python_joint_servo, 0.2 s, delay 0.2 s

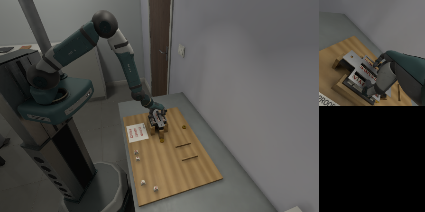R joints -28 51 118 -26 -2, 498 251 109, 1 -1 -100, 87 49 0, 30, tips 16 16 108, 16 78 108, 6 43 66. Torso joints 790. Base. Camera 667 -475 773, -17 77 -61, 98 22 1
arm.servo_j([-0.492, 0.889, 2.063, -0.458, -0.027])
arm.gripper.move(0.030)
arm.move_thumb(0.016, 0.016, 0.108)
arm.move_index(0.016, 0.078, 0.108)
arm.move_middle(0.006, 0.043, 0.066)
torso.move(0.790)
base.move(0.000, 0.000, 0.000)

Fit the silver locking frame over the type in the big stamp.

arm.servo_j([-0.492, 0.858, 2.076, -0.441, -0.027])
arm.gripper.move(0.033)
arm.move_thumb(0.015, 0.014, 0.109)
arm.move_index(0.015, 0.080, 0.110)
arm.move_middle(0.006, 0.044, 0.074)
